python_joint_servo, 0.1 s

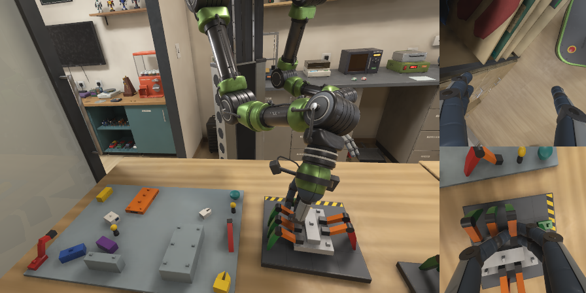R joints -2 20 89 -31 -90 -146, 579 -275 925, -23 -9 -97, -73 67 11, 5, tips 0 -11 144, 12 11 146, -12 12 146. L joints 0 -25 117 0 -107 0, 330 221 798, 42 0 -91, -91 0 -42, 126, tips 0 75 145, 12 -74 147, -12 -74 147. Torso joints 672. Base. Camera 841 -559 1312, -80 35 -48, 44 89 -8
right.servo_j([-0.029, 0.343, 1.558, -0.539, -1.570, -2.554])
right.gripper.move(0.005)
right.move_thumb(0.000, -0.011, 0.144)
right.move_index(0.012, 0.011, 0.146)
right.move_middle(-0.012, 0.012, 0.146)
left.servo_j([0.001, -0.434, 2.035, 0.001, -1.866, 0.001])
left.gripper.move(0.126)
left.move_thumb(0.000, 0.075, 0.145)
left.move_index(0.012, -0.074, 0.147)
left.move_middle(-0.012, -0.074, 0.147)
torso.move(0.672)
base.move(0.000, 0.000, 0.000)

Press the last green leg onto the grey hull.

right.servo_j([-0.030, 0.347, 1.548, -0.541, -1.566, -2.550])
right.gripper.move(0.000)
right.move_thumb(0.000, 0.017, 0.128)
right.move_index(0.012, -0.018, 0.130)
right.move_middle(-0.012, -0.017, 0.130)
left.servo_j([0.001, -0.434, 2.035, 0.001, -1.867, 0.001])
